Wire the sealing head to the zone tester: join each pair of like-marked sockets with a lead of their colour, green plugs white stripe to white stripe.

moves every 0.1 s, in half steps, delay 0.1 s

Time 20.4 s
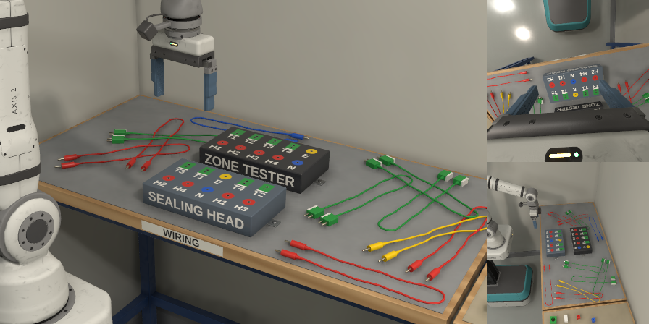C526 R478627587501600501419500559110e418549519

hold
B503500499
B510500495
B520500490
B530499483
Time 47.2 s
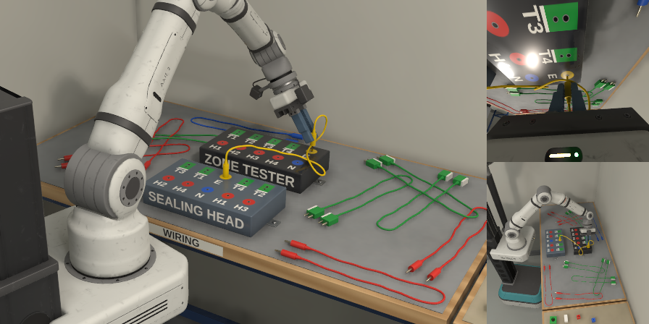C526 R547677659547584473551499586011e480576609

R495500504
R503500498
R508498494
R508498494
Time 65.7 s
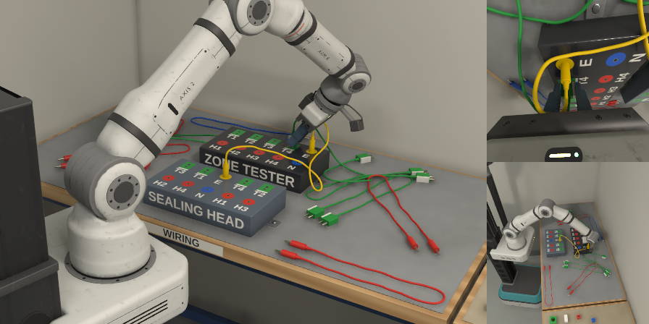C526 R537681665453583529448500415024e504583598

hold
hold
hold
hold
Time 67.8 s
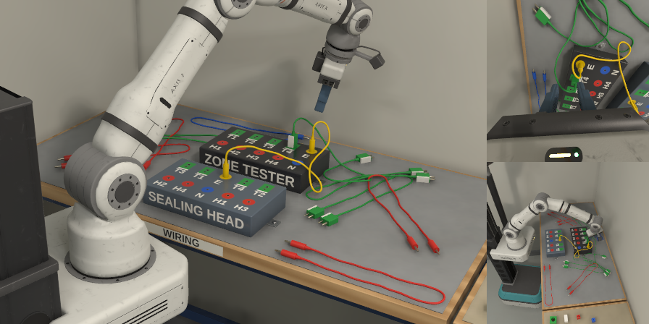C526 R552657664483597518477514404033e496575594

R529500508498478468500
R529500508500478467500
R526500508500478467500
R528500506500478467500
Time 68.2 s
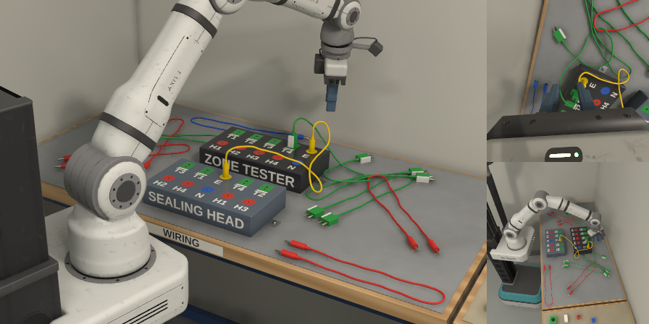C526 R558657665503599516496516401033e492573595

R529500508498476468500
R527502509498476468500
R527508509500478467500
R527516509500478467500
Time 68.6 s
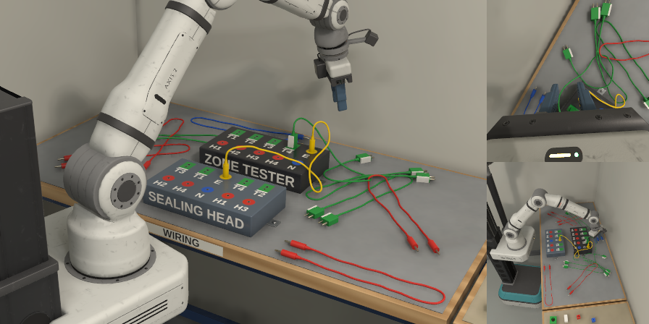C526 R564658667523596517517513402033e489571595

R526524508498478468500
R527532509498478468500
R527536509498480468500
R520550507500482474500
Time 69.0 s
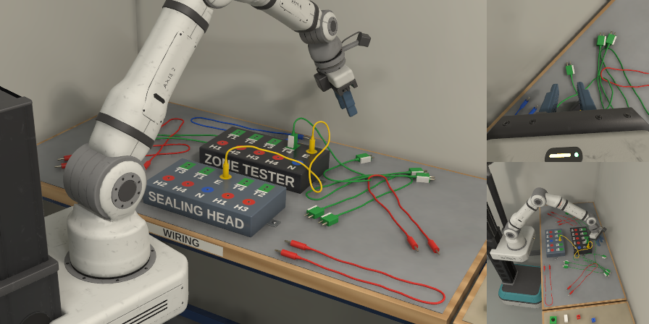C526 R570662669541589521534506406033e488571596

R515564506501486482500
R511580504500492490500
R508586504499498496500
R507570502
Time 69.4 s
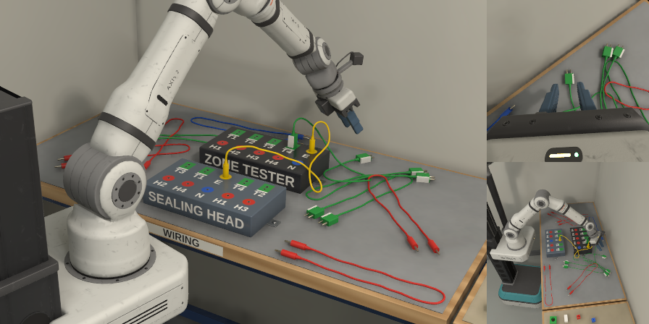C526 R573675670551582526544500410033e491575600

R507546502
R506520501
hold
hold
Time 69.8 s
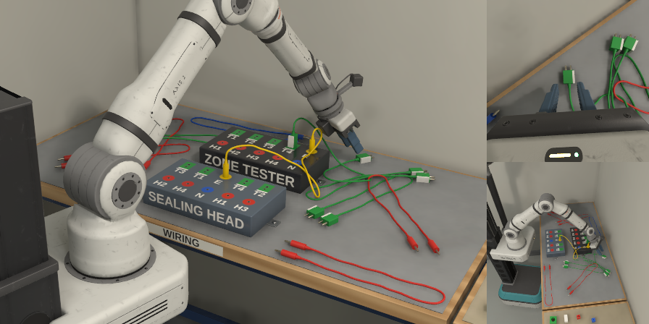C526 R575686671551582525544500410033e495580604

hold
hold
hold
R514510505502502499500
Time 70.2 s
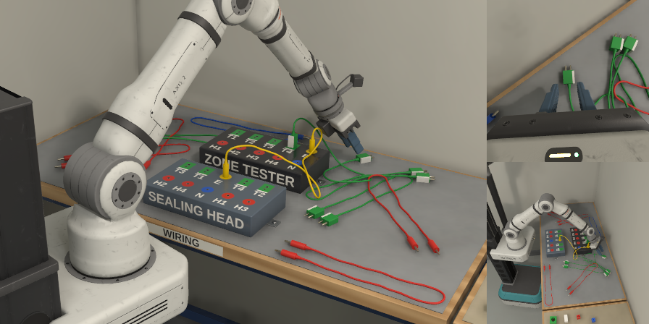C526 R575686671551582525544500410033e495580604

R527522509
R531530511502502499500
R524528512
R513524507
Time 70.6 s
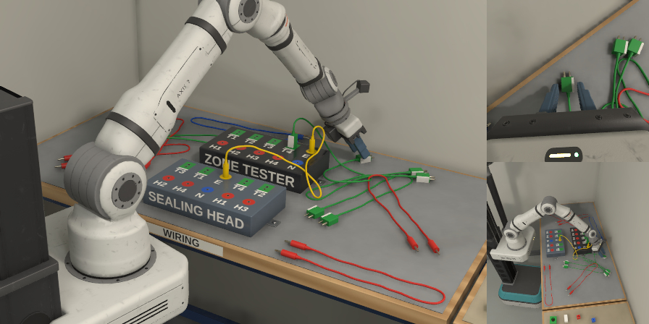C526 R580691673552582525543500410033e498585606

R508518504500500500500
R503514500
R500508500
R500506500
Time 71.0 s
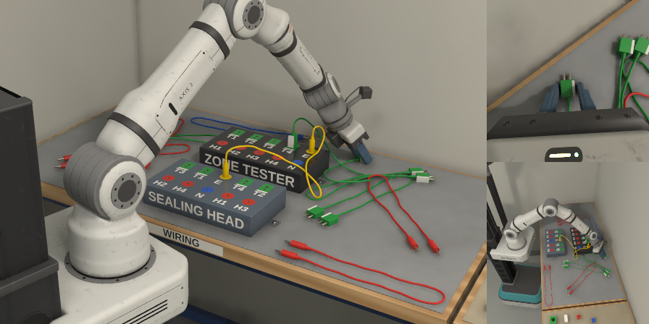C526 R581694674552581525543500410033e501588607

hold
hold
R500506500500500500467
hold
hold
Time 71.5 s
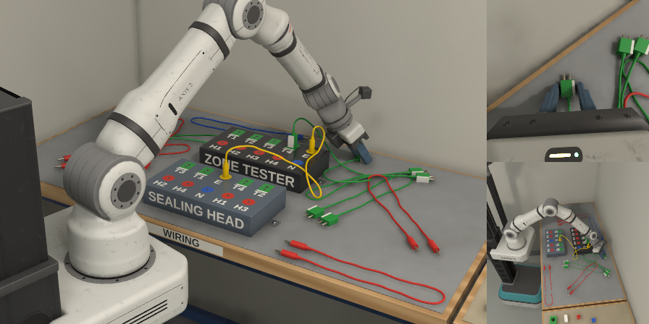C526 R581694674553581525543500410030e501588608

hold
hold
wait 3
R500492500
R500472500
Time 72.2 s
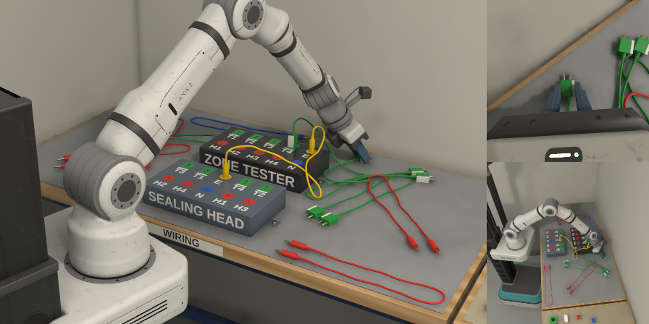C526 R581694674553581525543500410024e501588607

R500438500
R496412498
R492404493499502506500
R485408487499506511500
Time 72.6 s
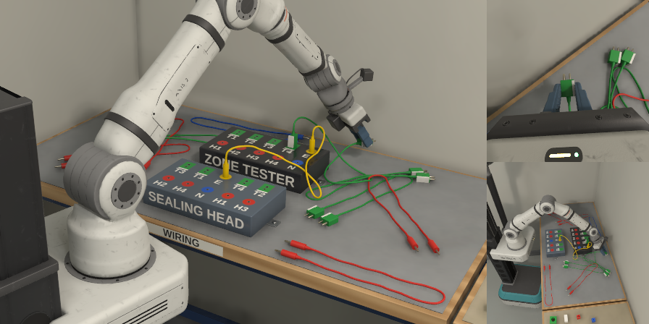C526 R581681673552581525543501410024e497583604

R470420475500510520500
R458434465501512527500
R447444457500514533500
R446450456501516534500
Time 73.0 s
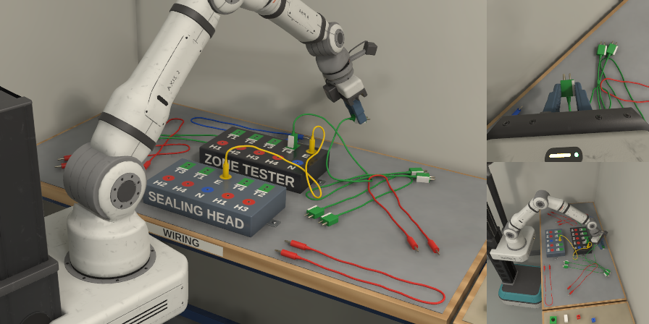C526 R574665668541589522535507407024e492574597

R443458456502518536500
R443468456501518537500
R443480456501516537500
R445486454501516537500
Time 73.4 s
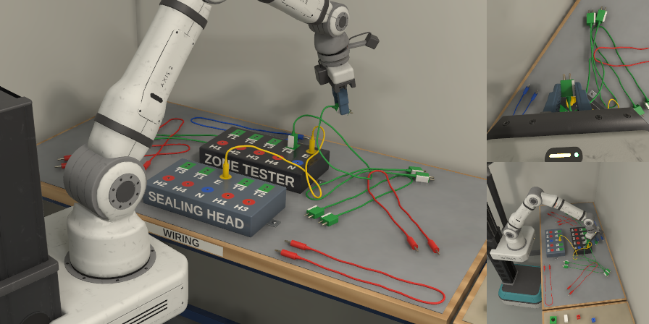C526 R562657659520596520521516403024e487567589

R445490454501518537500
R443492456500518536500
R444494457500516536500
R444494457500516536500
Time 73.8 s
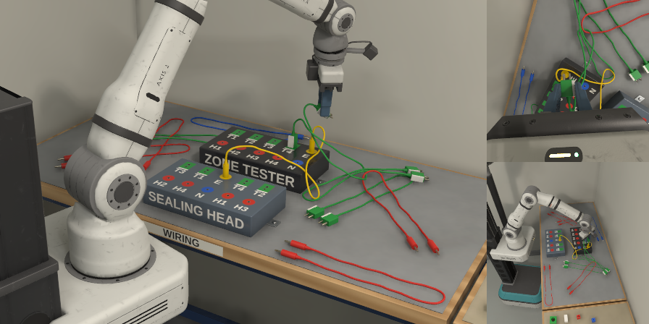C526 R550655650497598520504520402024e486564584

R444496457501516537500
R444494457502516536500
R444496457501516534500
R444496457500516536500
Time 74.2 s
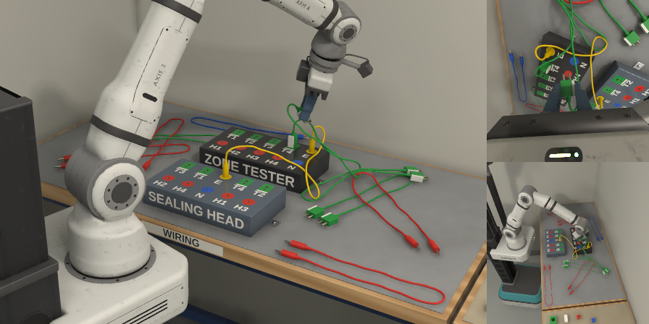C526 R538654641475594524487521403024e485561579

R445498459500516536500
R445498459501516537500
R445496459502516536500
R445494459501516534500
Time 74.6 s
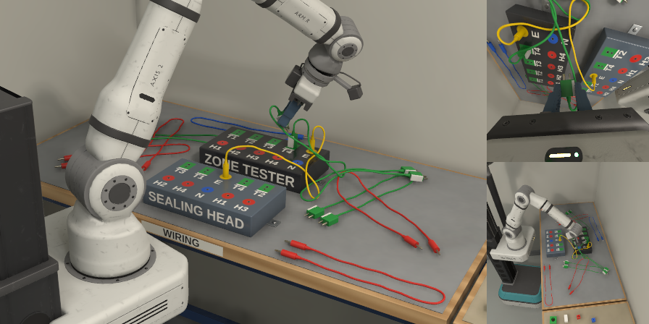C526 R527654632454584529471516406024e484560574

R445494459501516534500
R447496460500516536500
R449500461500516536500
R454506463501516534500
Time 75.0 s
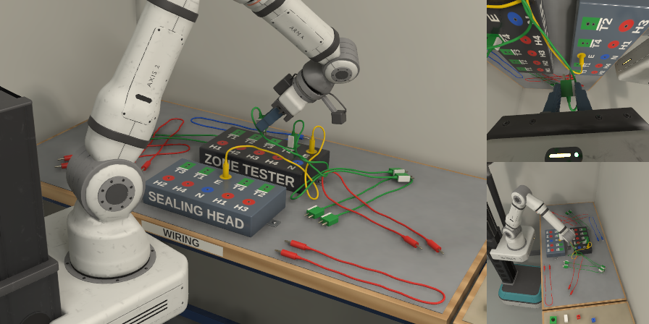C526 R515653624439570536456508410024e483558569

R461528469502512526500
R474554480501508517500
R487578490
R496588498500500503500
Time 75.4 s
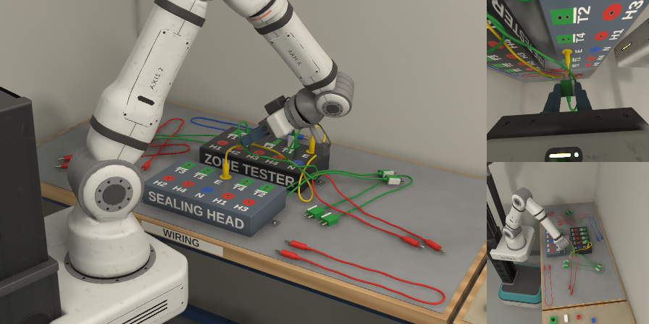C526 R508661618431559542448501414024e488560568

R500572500
R500548500
R499522498
hold
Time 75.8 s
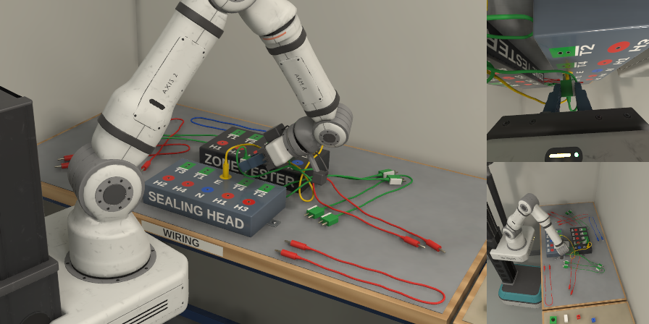C526 R508674618430558542449501414024e497566572

R500500500
hold
hold
R502504499
R503508500
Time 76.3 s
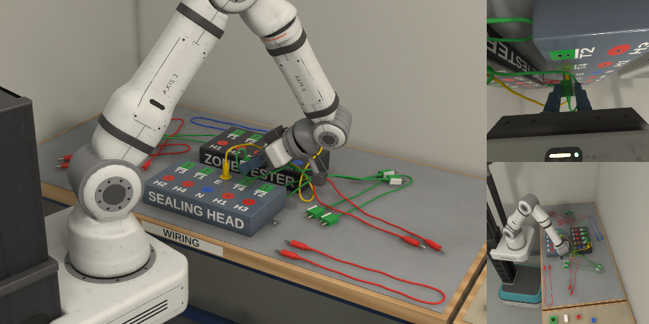C526 R508675618431559542449501414024e498566572

R503510500
R500510500
R500510500
R500510500
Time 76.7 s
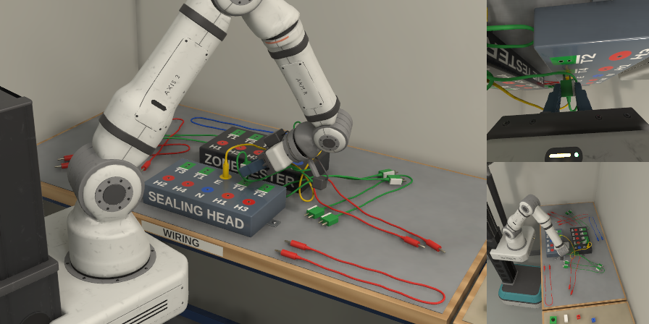C526 R508677618431559542449501414024e499567573

R500510500
R500508500
hold
hold
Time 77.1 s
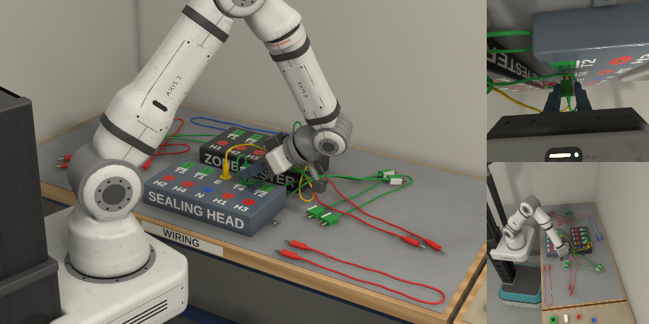C526 R508678618430558542449501414024e500568573

R500514500
R500524500
R498528501
R497528502
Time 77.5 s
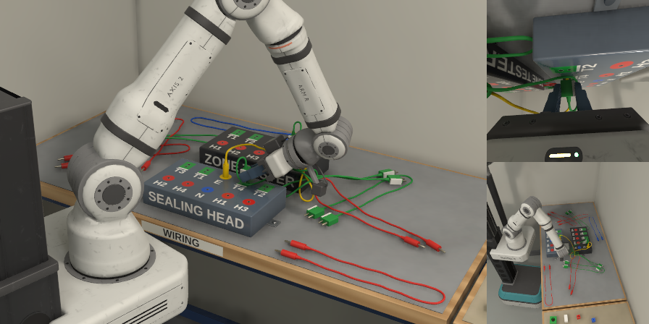C526 R508680618430558542449501414024e502569573

R497522502
R497520502
R498510501
R500498500
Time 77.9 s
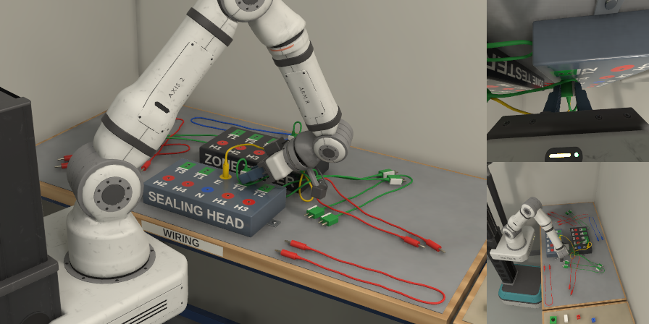C526 R508681618430557543449501414024e503570574

R500496500
hold
hold
R500500500
R500504500500500500516
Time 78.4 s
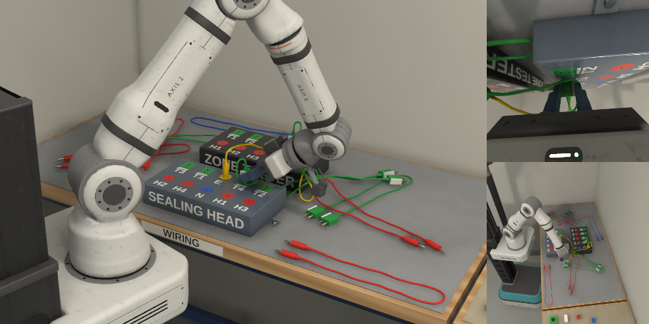C526 R508681618431559542449501414024e501569574

R500506500
hold
hold
R499502498
